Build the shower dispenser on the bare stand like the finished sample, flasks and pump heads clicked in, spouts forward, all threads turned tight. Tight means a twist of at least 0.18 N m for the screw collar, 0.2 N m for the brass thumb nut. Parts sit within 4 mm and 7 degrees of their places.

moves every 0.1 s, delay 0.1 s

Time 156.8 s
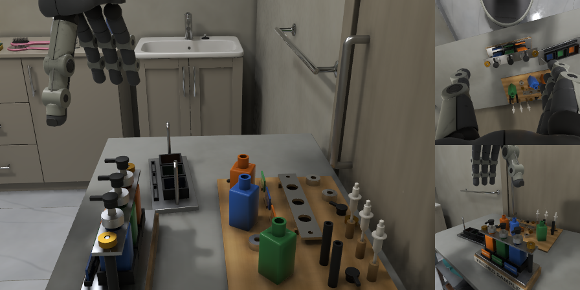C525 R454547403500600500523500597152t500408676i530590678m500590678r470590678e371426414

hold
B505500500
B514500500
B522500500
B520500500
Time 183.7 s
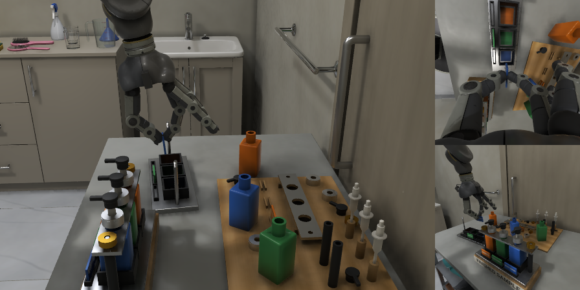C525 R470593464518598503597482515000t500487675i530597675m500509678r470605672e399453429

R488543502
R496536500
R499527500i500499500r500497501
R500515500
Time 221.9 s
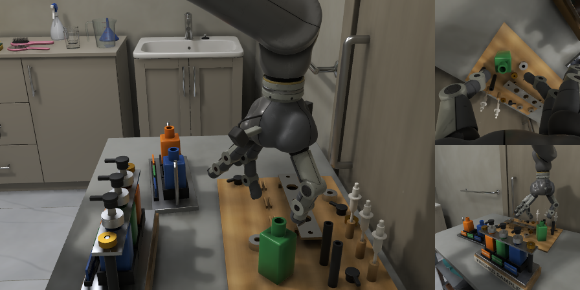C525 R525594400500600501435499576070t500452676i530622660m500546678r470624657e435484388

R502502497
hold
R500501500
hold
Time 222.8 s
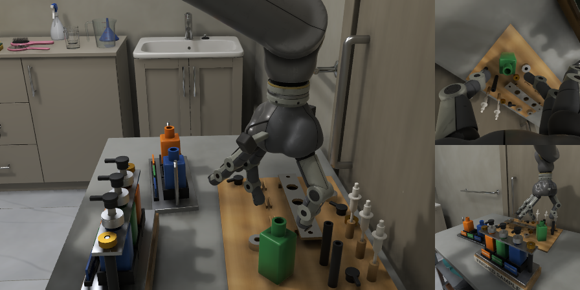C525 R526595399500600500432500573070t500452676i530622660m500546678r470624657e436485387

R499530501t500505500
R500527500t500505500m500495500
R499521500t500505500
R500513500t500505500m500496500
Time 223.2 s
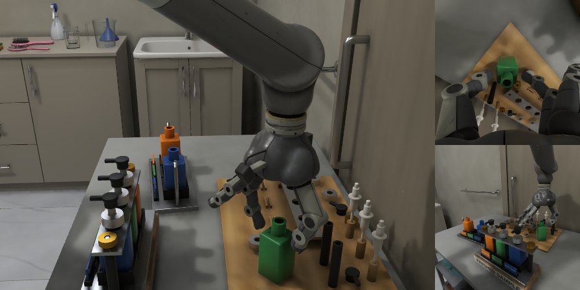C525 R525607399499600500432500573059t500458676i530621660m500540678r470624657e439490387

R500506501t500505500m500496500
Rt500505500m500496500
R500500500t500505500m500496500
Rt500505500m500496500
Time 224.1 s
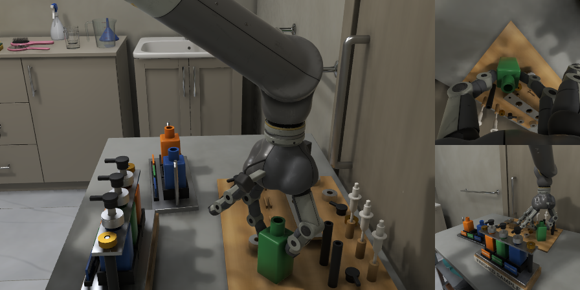C525 R525610399500600500432500573042t500467676i530620661m500532678r470624657e440492386

R498484503500503500500t500539481i500494504m500442467r500492506
R491468513500510500500t500540481i500494504m500442466r500492506
R484453525500519500500i500493505r500492506
R476446539500529500500i500492505r500492505e473459521
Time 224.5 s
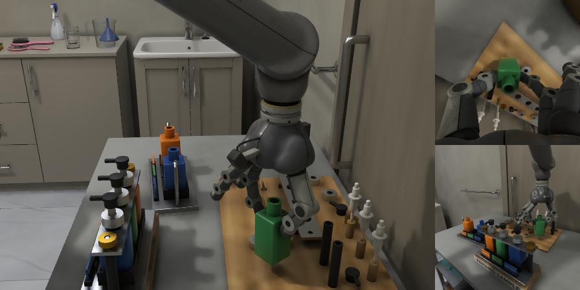C525 R523600403500600500440500580038t500470675i530613667m500531677r470614665e437487388

R469447548500536500500i500492505r500492505
R466456553500540501500i500493504r500492505
R466467554500541501500i500493504r500492505
R468481552501539501500i500494503r500492505
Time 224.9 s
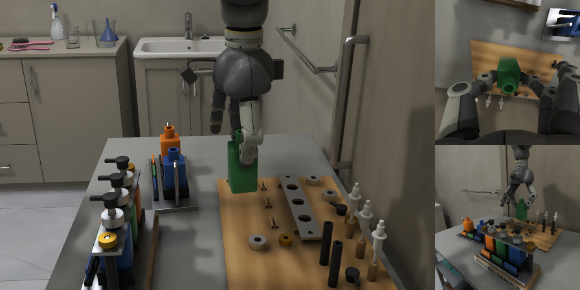C525 R510579424501600500492500600038t500470675i530604672m500531677r470605671e424469400

R469493549501538501500i500495503r500493504
R469499548500537501500
R470500549500536501500i500497501r500498501
R469499550501537501500
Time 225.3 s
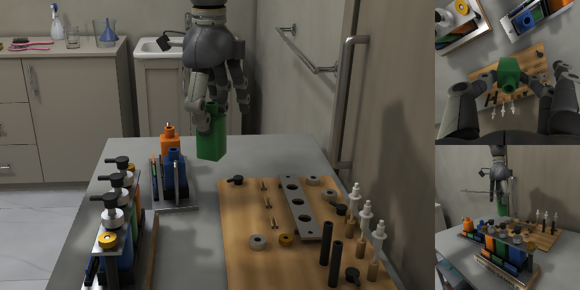C525 R496575446501600499548500588038t500470675i530599675m500531677r470598676e415461413

R469499548501537500500
R470500548501537500500i500498501r500499500
R470500548500537501500
R473505543500533501500
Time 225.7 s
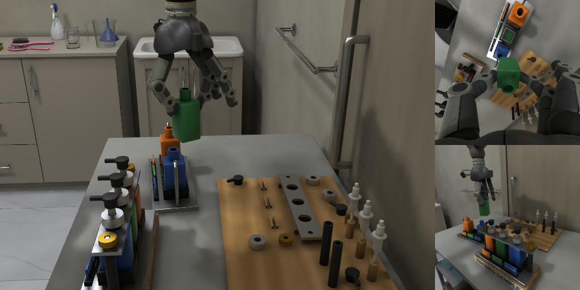C525 R483575468500600500588500548038t500470675i530596676m500531677r470597676e409457423

R480516532501525500500t500538482r500498500
R487529519501515500500
R495539508501507500500
R499541503
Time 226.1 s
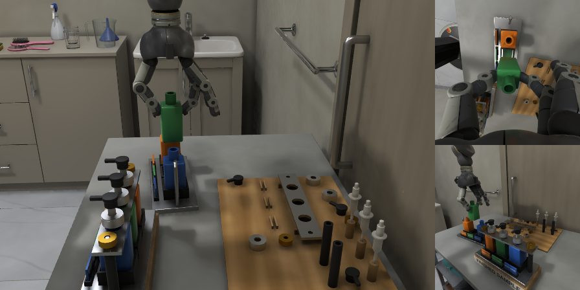C525 R475585480500600500599500517038t500470675i530595677m500531677r470594676e409458431

R500535500
R500524499
R499512499
R499504500
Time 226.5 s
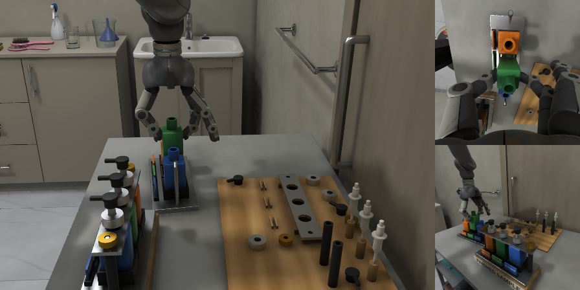C525 R475598481500600500599500516038t500470675i530595677m500531677r470594676e417463434

R500501500
hold
hold
hold
hold
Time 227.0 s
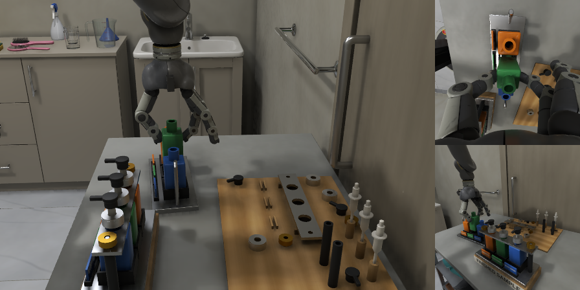C525 R475599481500600501599500516038t500470675i530595677m500531677r470594676e417464434

R499505499499500499500
R498509499499500498500
R498510500
R500508500
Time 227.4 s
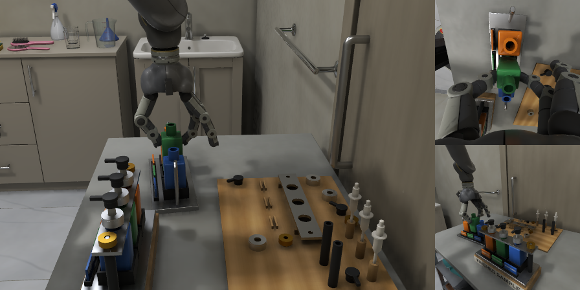C525 R474601480502600500599498516038t500470675i530595677m500531677r470594676e417464435

R500506499
R500504500
hold
hold
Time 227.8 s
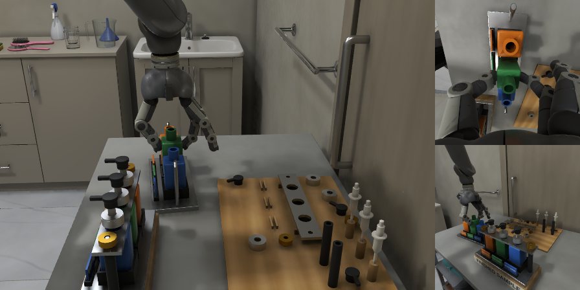C525 R474604480502600500599499516038t500470675i530595677m500531677r470594676e419465436

hold
R500506499
R500513500
R500515500
R499513500
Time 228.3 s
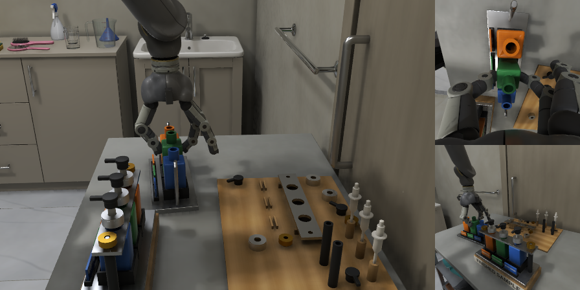C525 R474607480502600500599498516038t500470675i530595677m500531677r470594676e420467437

R499510499
R500511499
R500512500
R500513500
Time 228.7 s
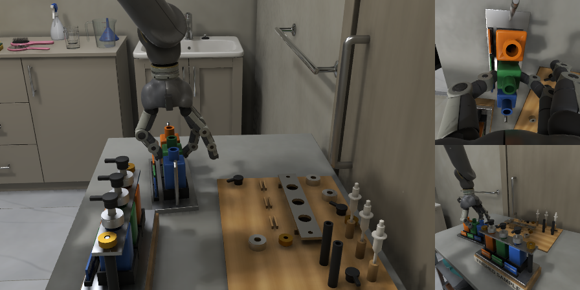C525 R474609480502600500599498516038t500470674i530595677m500532677r470594676e422468438

hold
hold
R500507500
R500503500
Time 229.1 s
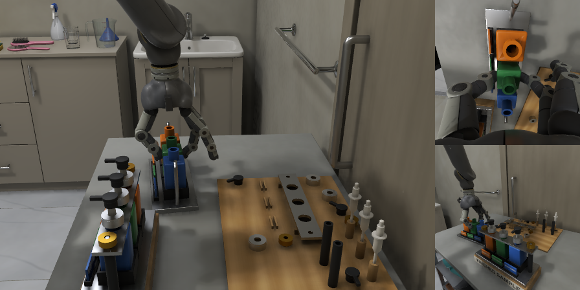C525 R474610480502600500599498516038t500470674i530595677m500531676r470594676e422468438

R500503500
hold
hold
R500500500
R500498500
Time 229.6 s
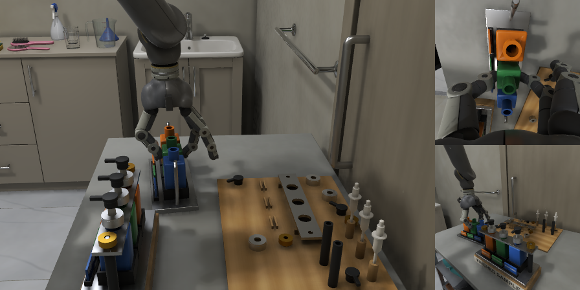C525 R474609480502600500599498516038t500470674i530595677m500531677r470594676e421468438

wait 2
R500499500t500521493m500467488
R500500500t500501500m500499500
Rt500499500m500501500
Rt500498500m500502500
R500500500t500497500m500502500
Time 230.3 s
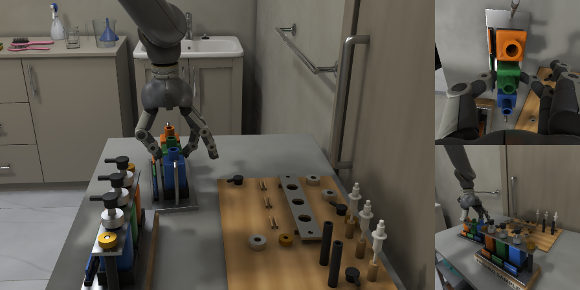C525 R474609480502600500599498516043t500468675i530595677m500534677r470594676e421468437

R500498499t500496500i500502499m500503500r500502499
R500492499t500496500
R500485499i500505497r500505498
R503474497500501500500t500497500i500516491r500517491
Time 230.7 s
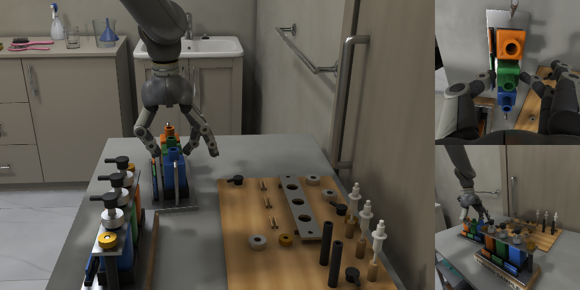C525 R474607480502600500599498516049t500464675i530596676m500536677r470596675e420467437

R507466492500502500500t500497501i500519489m500501501r500520489
R517471480500505500500i500519488r500516490
R527482468500508500500t500498501i500514489r500513490
R535493459500509500500i500509492r500510492
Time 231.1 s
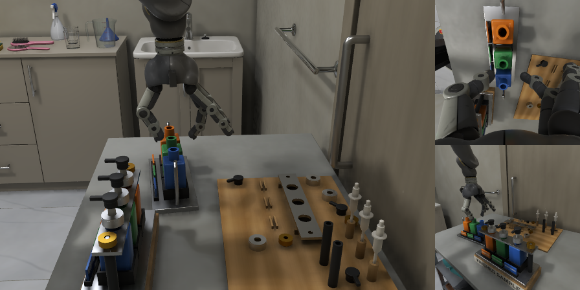C525 R480594474502600500599498511054t500461675i530616664m500538678r470615665e415462432

R538498455500510500500i500506495
R538500454500511499500i500504497
R539501453500512499500r500502499
R539500453500512499500
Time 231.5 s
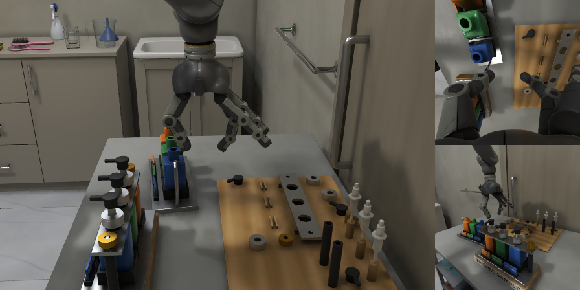C525 R496593454503600500600497495054t500460676i530625657m500538678r470624657e420464426

R539500453500511499500e518513482
R538500454500511499500e518515482
R539500453499511499500e518517484
R539500454499511498500r500502498e519519486
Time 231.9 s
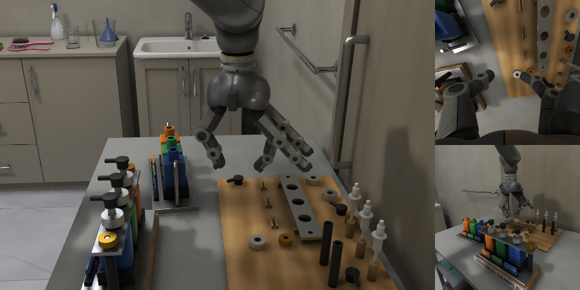C525 R513593433503600499597497477054t500460676i530625657m500538678r470623658e428470418

R539500455500511498500
R538500454500511499500
R538500453500511499500
R538501454499511498500
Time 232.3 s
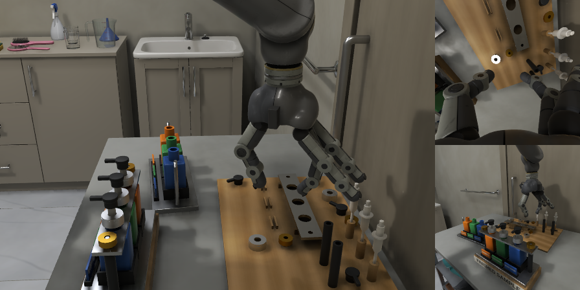C525 R530593413504600498592496461054t500460676i530625657m500538678r470623659e437480411

R537501456499511498500
R532504463499509499500
R525509471500507499500
R515514482500504499500
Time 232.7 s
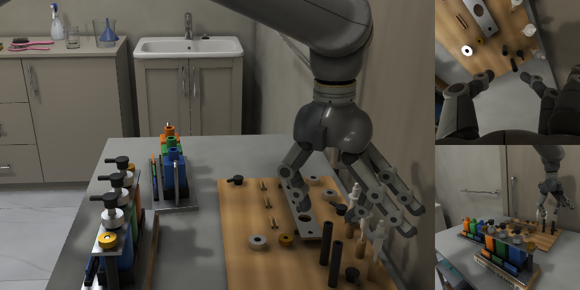C525 R545595395504600497585495447054t500460676i530625657m500538678r470623659e447495406

R507515491499502499500
R503511498
R501505500
R500502500
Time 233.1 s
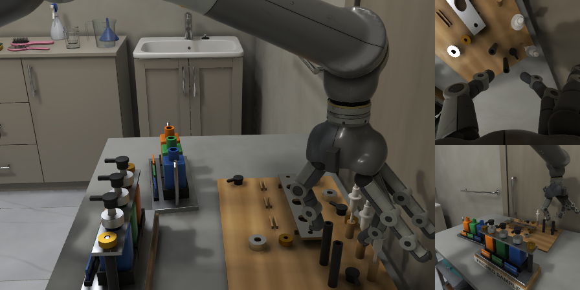C525 R549600391505600496583494445054t500460676i530625657m500538678r470623659e451503404

R500501500
hold
hold
hold
R500510501t500504500m500495500r500502498
